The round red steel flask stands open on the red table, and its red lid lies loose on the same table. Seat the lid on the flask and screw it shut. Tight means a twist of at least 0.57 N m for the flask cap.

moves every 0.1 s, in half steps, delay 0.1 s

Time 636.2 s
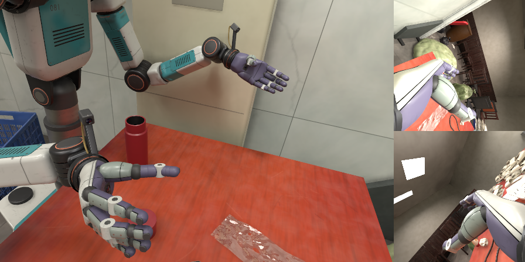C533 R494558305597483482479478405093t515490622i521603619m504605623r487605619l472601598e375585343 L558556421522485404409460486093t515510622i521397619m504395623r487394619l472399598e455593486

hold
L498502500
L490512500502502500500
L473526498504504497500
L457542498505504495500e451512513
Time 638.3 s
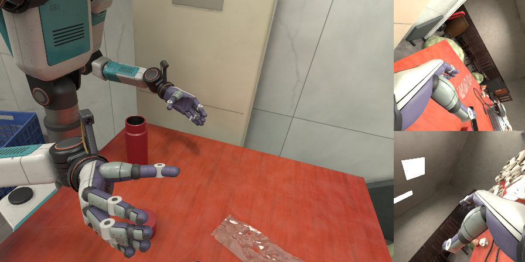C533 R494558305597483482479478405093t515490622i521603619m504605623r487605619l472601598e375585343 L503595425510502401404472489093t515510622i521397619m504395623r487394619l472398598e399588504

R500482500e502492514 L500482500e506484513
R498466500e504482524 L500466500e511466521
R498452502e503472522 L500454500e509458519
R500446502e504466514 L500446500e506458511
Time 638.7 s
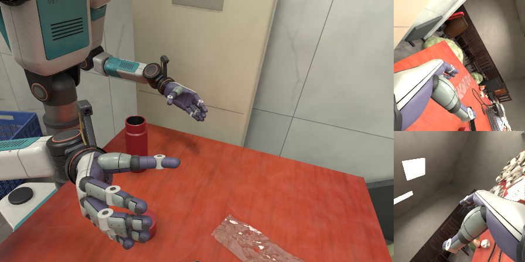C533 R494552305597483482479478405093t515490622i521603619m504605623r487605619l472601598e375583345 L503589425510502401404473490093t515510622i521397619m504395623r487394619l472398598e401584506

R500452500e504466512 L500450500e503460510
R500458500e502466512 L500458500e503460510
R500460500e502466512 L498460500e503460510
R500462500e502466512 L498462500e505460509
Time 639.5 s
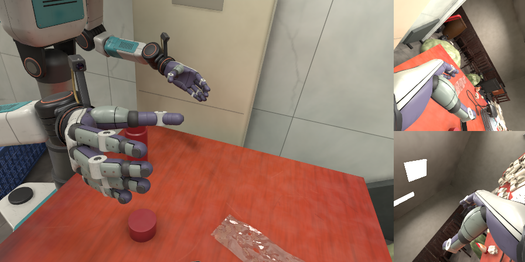C533 R494535306597483482479478405093t515490622i521603619m504605623r487605619l472601598e377568351 L503572425510502401404473490093t515510622i521397619m504395623r487394619l472398598e403566511

hold
hold
hold
R497510507492494503500 L493502497504500501500
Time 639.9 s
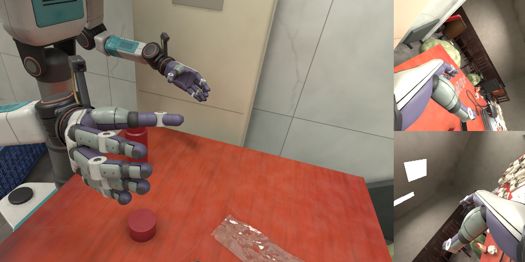C533 R494535305597483482479478405093t515490622i521603619m504605623r487605619l472601598e377568352 L503573425510502401404472490093t515510622i521397619m504395623r487394619l472398598e404565512

R494524513485488508500 L487508492510498502500
R489540518477482511500 L478514489515498504500
R486554528472476516500 L471520492519496503500e461498471
R488566540465470521500e445450444 L463526497523496503500e460488488
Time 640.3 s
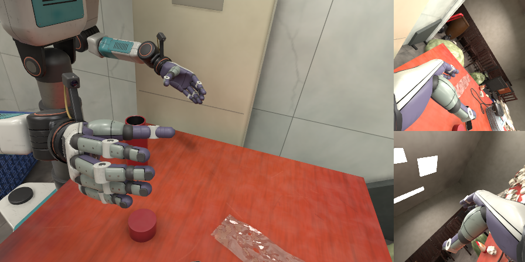C533 R492542309599488495491464407093t515490622i521603619m504605623r487605619l472602598e371565350 L499576424511511401405471486093t515510622i521397619m504395623r487394619l472398598e399566506

R487576550459466526500e454434420 L456526501522496501500e457482498
R488580554458464529500 L452526505522496497500e459476512
R489580558458464531500 L451524511519498495500e458474516
R491578562458466533500 L452524517517500493500
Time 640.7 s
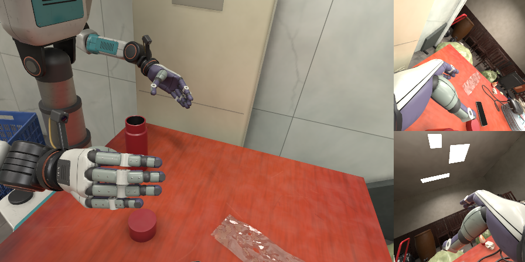C533 R490560322597511521523439424093t515490622i521603619m504605623r487605619l472602598e361553335 L489582424515528405406475478093t515510622i521397619m504395623r487394619l472398598e389562505

R493576562458466533500 L454526517515502494500
R493576560459466535500 L456528519515504492500
R493576560459466536500 L459530520513506490500
R492574558459468536500 L459534520511508490500
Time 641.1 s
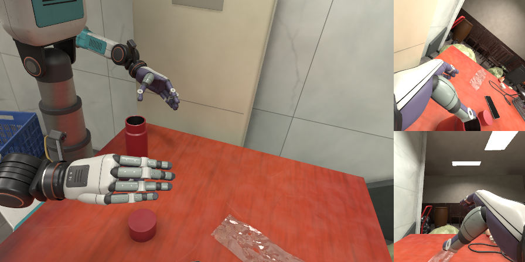C533 R487582338580548537560430461093t515490622i521603619m504605623r487605619l472602598e363541321 L478590429515539409404485478093t515510622i521397619m504395623r487394619l472398598e380554511

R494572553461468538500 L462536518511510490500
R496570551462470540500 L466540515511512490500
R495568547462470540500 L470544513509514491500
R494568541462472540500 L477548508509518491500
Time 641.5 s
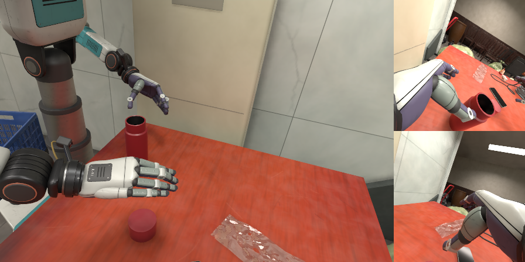C533 R485597348556576534582443493093t515490622i521603619m504605623r487605619l472602598e368539318 L471598432511545411402492484093t515510622i521397619m504395623r487394619l472398598e380550518

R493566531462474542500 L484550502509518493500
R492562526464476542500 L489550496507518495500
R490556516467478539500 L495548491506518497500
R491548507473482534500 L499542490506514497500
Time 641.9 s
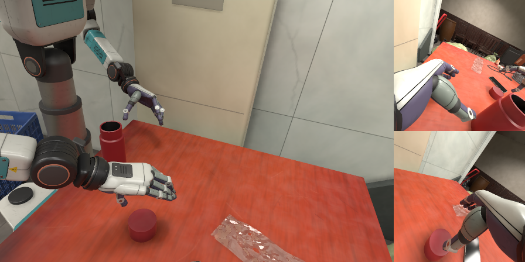C533 R482613354523596516594473523093t515490622i521603619m504605623r487605619l472602598e376541316 L467609432501549413400498498093t515510622i521397619m504395623r487394619l472398598e390551526

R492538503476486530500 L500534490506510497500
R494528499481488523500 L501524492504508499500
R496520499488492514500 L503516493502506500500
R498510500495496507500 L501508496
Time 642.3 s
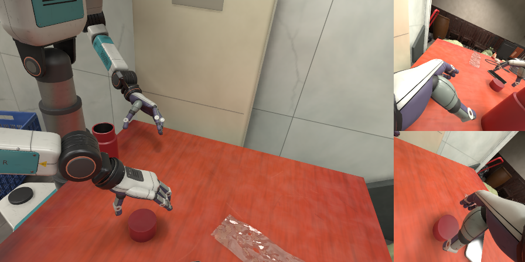C533 R480621354502600501593498535093t515490622i521603619m504605623r487605619l472602598e385543316 L467616430495552415400500506093t515510622i521397619m504395623r487394619l472398598e399554528

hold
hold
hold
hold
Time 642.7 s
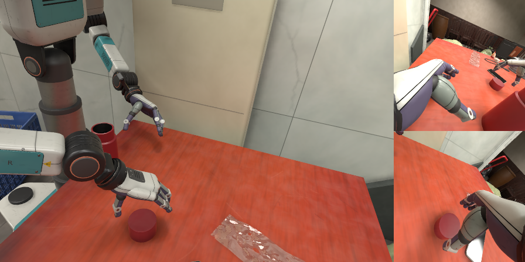C533 R480622354500600500593500537093t515490622i521603619m504605623r487605619l472602598e387544316 L467617430495552415400500506093t515510622i521397619m504395623r487394619l472398598e401554528

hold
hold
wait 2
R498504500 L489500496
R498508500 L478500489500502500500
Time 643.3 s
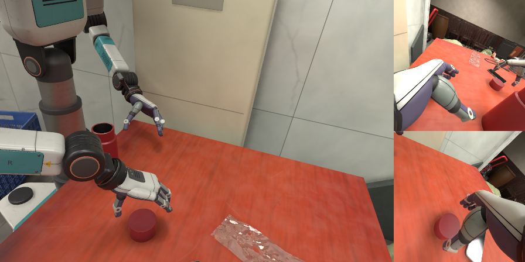C533 R480622354500600500593500536093t515490622i521603619m504605623r487605619l472602598e387544316 L467617430495552415400500506093t515510622i521397619m504395623r487394619l472398598e401554528

R498512500 L468500478500504500500
R498516500 L461502469500508500500
R498522500 L456506460500512500500
R500524500 L454508450498516500500
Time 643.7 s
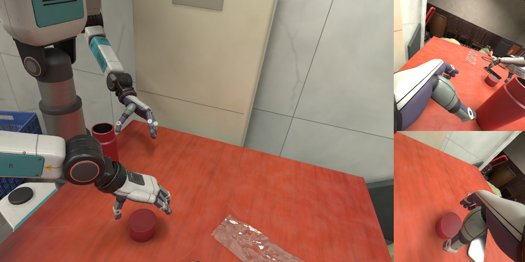C533 R479626354500600500593500536093t515490622i521603619m504605623r487605619l472602598e387545318 L459618424491552415401500511093t515510622i521397619m504395623r487394619l472398598e398555525

R500524502500502500500 L459508441498516500500
R500524500 L465510439500516500500
R498524500 L470510438500516500500
R500522502t500502500i500499501m500498500r500498500l500499501 L477508441500516500500t500498500i500501501m500502500r500502500l500501501
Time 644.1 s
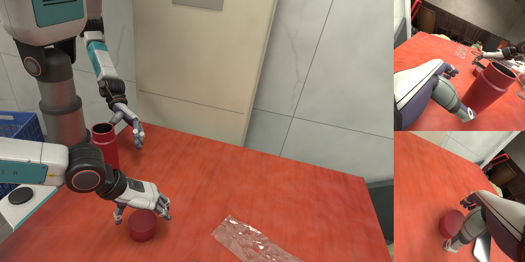C533 R479630354500600500593500536093t515490622i521603619m504605623r487605619l472602598e388547319 L451619413482552416402500521093t515510622i521397619m504395623r487394619l472398598e400559521

R500520500t500504501i500498501m500499500r500497500l500498501 L482508448500512500500t500496501i500502501m500501500r500504500l500502501
R500516498t500517502i500492502m500495501r500494500l500496502 L486506458500508500500t500484502i500508502m500505501r500506500l500504502
R500512500t500502500i500498501m500497500r500498500l500499501 L489504467t500498500i500502501m500503500r500502500l500501501
R500506502t500501499i500497501m500496500r500496500l500499501 L492502477t500499499i500503501m500504500r500503500l500501501
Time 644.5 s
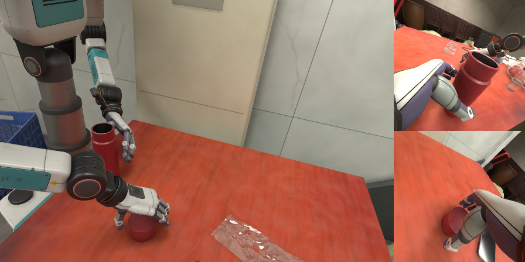C533 R479635354500600500593500536091t515496623i521601620m504603623r488602620l472599600e389549321 L446621401474552418405500530092t515505623i521399620m504397623r488398620l472401600e404564514

R500502500t500497498m500497499 L496500488t500502498m500503499r500503500
Rt500499500i500501500m500500499l500497501 Lt500501500i500499500m500500499r500503500l500503501
R500500500t501519500i500491502m500494500 Lt501481500i500509502m500506500
Rt500501500i500499500m500498500l501500500 L500498500t500499500i500501500m500502500l501500500
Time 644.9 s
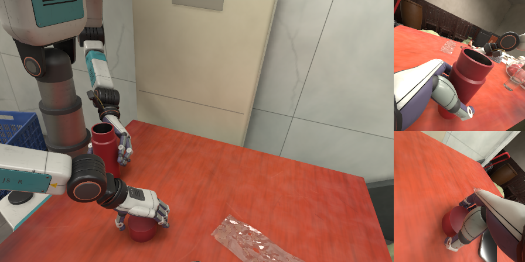C533 R479636354500600500593500536086t515497622i521598621m504599623r488598620l472598601e389550321 L445622398474552419405500531086t515503622i521402621m504401623r488402620l472402601e403565512

Rt500502499i500496501m500495500r500496500l500502499 Lt500498499i500504501m500505500r500504500l500498499
Rt500493499i500497500m500495500 Lt499506499i500503500m500505500
Ri500493501m500494500r500496500l500498501 Li500507501m500506500r500504500l500502501
Ri500498500m500494500r500496500 Li500502500m500506500r500504500
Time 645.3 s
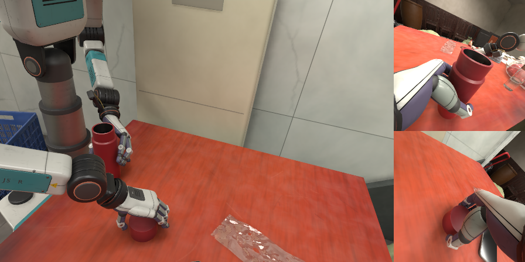C533 R479636354500600500593500536077t515502622i521593622m504594623r488595620l472598600e389550321 L445622398474552418405500531077t515498622i521407622m504406623r488405620l472402600e403565512

Ri500497501m500495500r500496500l500497502 Lt500501500i500503501m500505500r500504500l500503502
Ri500495501m500495500r500496500l500497501 Li500505501m500505500r500504500l500503501
Ri500491501m500495500r500496500l500497501 Li500509501m500505500r500504500l500503501
Ri500494500m500495500r500496500l500498501 Li500501500m500505500r500504500l500502501
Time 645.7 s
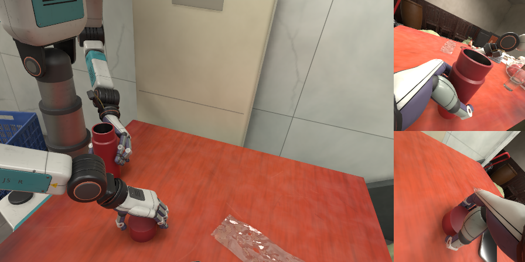C533 R479636354500600500593500536072t515500622i521588623m504587623r488590620l472595602e389550321 L445622398474552418405500530073t515500622i521411623m504413623r488410620l472405602e403565512

Rm500495500r500496500l500501500 Lm500505500r500505500l500499500
Ri500498500m500495500r500496500l500501500 Lm500505500r500504500l500499500
Ri500495500m500495500r500496500l500498501 Lm500505500r500505500l500502501
Ri500495500m500499500r500496500l500496501 Lt500491501i500506501m500502500r500506500l500506502
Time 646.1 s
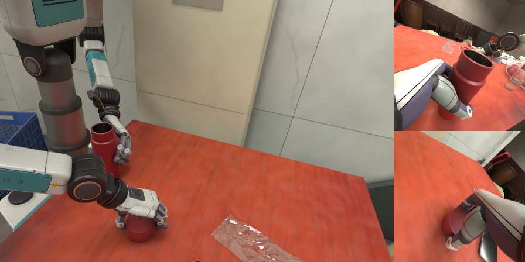C533 R479636354500600500593500536067t516500622i521582623m504582623r488586620l472594602e389550321 L445622398474552418405500531069t515500622i521413623m504418623r488415620l472406602e403565512

Rm500501500r500495500l500496502 Lt501473499i499515500m500505499l500508503
Ri500499500r500495500 Lt503457493i499524499m500510498l501509503
Rt500519500i500491499m500494499r500493500l500496502 Lt503453488i499524497m500514496r500508499l501508502
Rt502538496i499481497m500489498r500494500l501493502 Lt503453487i500523497m500518496
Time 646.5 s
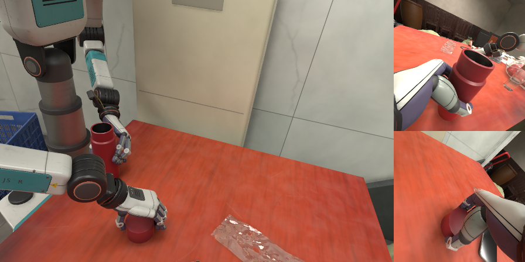C533 R479636354500600500593500536065t516499622i521578623m504581623r488580620l472590604e389550321 L445622398474552419405500531060t516495623i521420623m504420623r488419620l472414605e403565512

Rt503550489i499473494m500485496l501491502 Lt503452486i500524496m500519496r500509499l500507501
Ri499472494m500484496r500493499l500490502 Lt502452485
Rt503550485i499468492m501479495r500492498l500490502
R500500500500500500500l500491501
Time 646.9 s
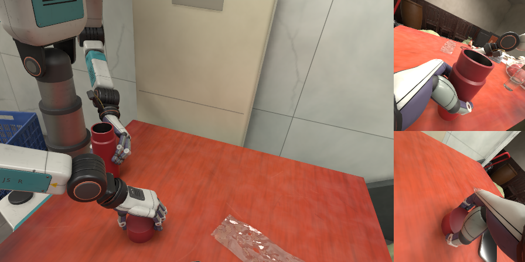C533 R479636354500600500593500536060t516504623i521578623m503581623r487576620l473580606e389550321 L445622398474552418405500531058t517493623i521421623m503420623r487419619l473422607e403565512

hold
R500502502
R500500502500498500500
R500492502500492500500 L502494502t499454485i500526496m501520495r501509499
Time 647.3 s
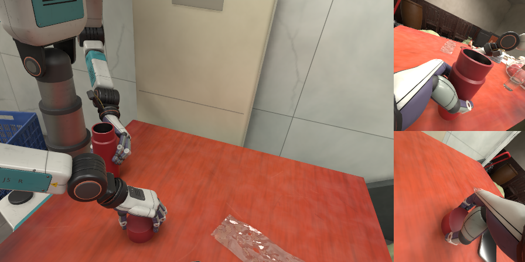C533 R479636354500600500593500536059t517505624i521578623m504580623r487575619l473571607e389550321 L445622398474552418405500531058t517493623i521419623m503419623r487419619l472424607e403565512

R500480502502486498500 L506490501
R500466500502476498500 L512486502498498500500
R498454502502468500500t499549484i499467492r501494499 L521484505500496500500
R499442504502462500500 L532486509500492500500
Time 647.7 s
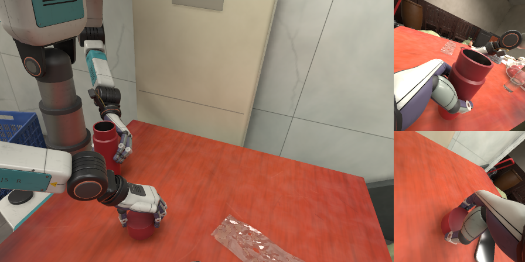C533 R479631354500600500587500549059t518505624i521579623m504581623r487575619l473571607e393542315 L447620398475551418404500530058t517493623i521420623m504419623r488418619l472424607e403565512

R497436509502454500500 L540488510500488500500t498454485
R498434510502452502500 L540494512500488502500
R496434515504452501500 L542496512500488500500
R497434519504450499500t498548484 L544500512500486500500
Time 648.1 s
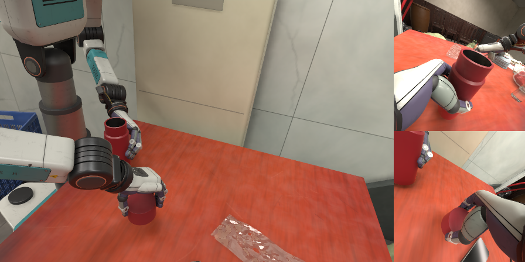C533 R479619356500600501569499572059t518505624i521579623m504581623r487575619l473571607e397534309 L455618400480551416403499523058t515493623i521420623m504419623r488418619l472424607e402565511

R495436523502450500500 L540504510500486500500
R494438527502452502500 L536506509500488500500
R495440531502452502500 L533508507500490500500
R495442533502452500500 L525510506
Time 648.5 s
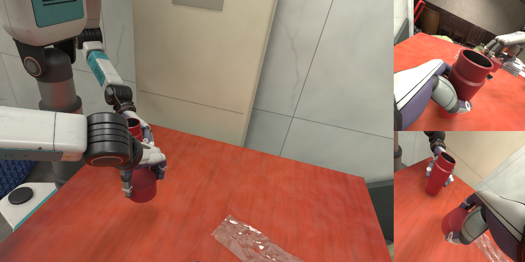C533 R477604361499600503537498593059t516505624i521579623m504581623r487576619l473571607e401530307 L465619403488551415401499513058t514492623i521420623m504419623r488417619l472424607e401566508

R493446537502452500500 L517512506502498500500
R490450544502452502500 L509510503
R489454548502452502500 L504506499
R489460550502452500500
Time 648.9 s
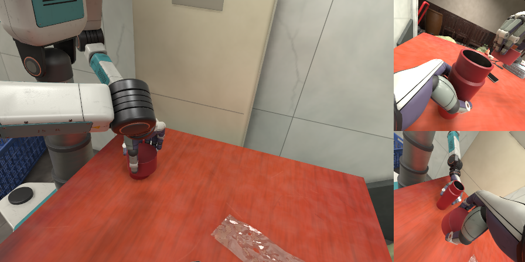C533 R475591371498600504496496600059t516505624i521579623m504581623r487576619l473571607e412530309 L469622403491551415401499510058t515492623i521420623m504419623r488418619l472423607e403567506

R490464554502452500500 L498502502
R489470558502454502500t498548484
R489476560502454502500
R487484563502452500500
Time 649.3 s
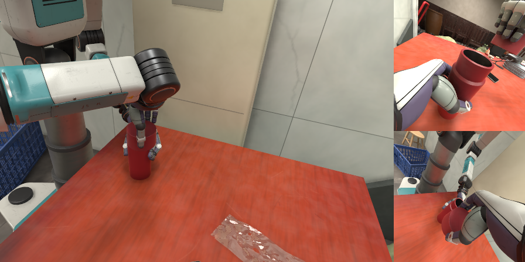C533 R473584383496600504460494591059t515505624i521579623m504581623r487576619l473571607e425533315 L469622403491552415401499510058t515492623i521420623m504419623r488418619l473423607e403567506

R487492565502452500500
R487500563502454502500
R488508556502458502500
R491514546502464500500
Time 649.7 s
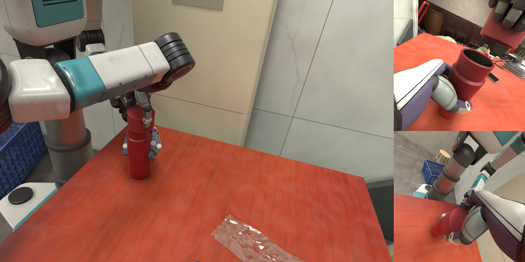C533 R470583397494600504430493571059t514505624i521579623m504581623r487577619l473571607e438537325 L469622403491552415401499510058t515492623i521420623m504419623r488418619l473423607e403567506

R493520535502470500500
R495520521502478500500
R498516510502486500500
R499510504500492500500
